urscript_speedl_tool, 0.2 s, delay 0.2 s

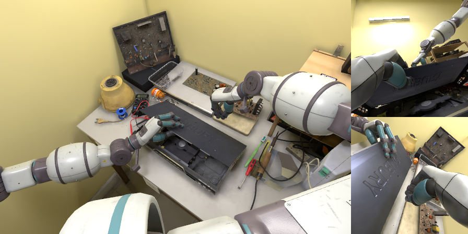R 125 730 564, 0 100 -1, -78 0 63, 0, tips 22 48 153, 30 66 155, 6 65 155. L -53 721 506, 87 38 32, -28 90 -33, 0, tips 25 -48 153, 28 -66 155, 5 -66 153. Camera 1589, -7 79 61, 100 9 0

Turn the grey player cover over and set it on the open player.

speedl(in_tool([0.010, 0.025, 0.103, 0.01, 0.00, 0.02]), a=5) # right
rq_move(254) # right
set_thumb([0.005, 0.047, -0.017]) # right
set_index([-0.001, -0.025, -0.015]) # right
set_middle([0.000, -0.009, -0.006]) # right
speedl(in_tool([0.007, 0.051, -0.015, -0.08, -0.01, 0.11]), a=5) # left
rq_move(254) # left
set_thumb([0.000, 0.000, 0.000]) # left
set_index([0.000, 0.000, 0.000]) # left
set_middle([0.000, 0.000, 0.000]) # left
